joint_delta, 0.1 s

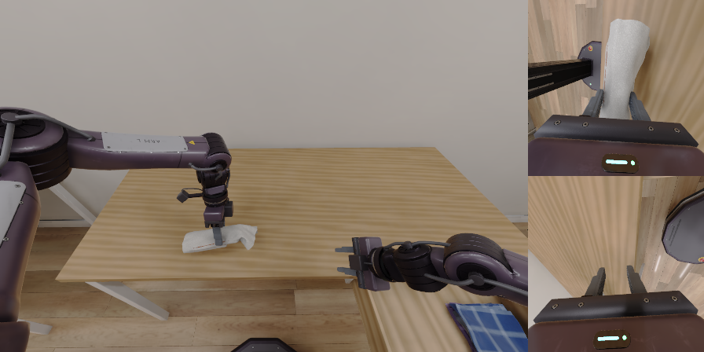R joints 83 94 -111 140 -37 -19 27, 358 -217 930, 40 34 -85, -91 0 -42, 38. L joints 102 24 -122 89 -72 29 63, 437 132 924, -34 -1 -94, 94 2 -34, 45. Torso joints 769. Base. Head 0 45. Camera 137 -2 1482, 70 0 -71, 0 -100 0

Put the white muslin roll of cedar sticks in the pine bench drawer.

R500499500500500499501500 L500500500499500500499498 B499495500 E500500
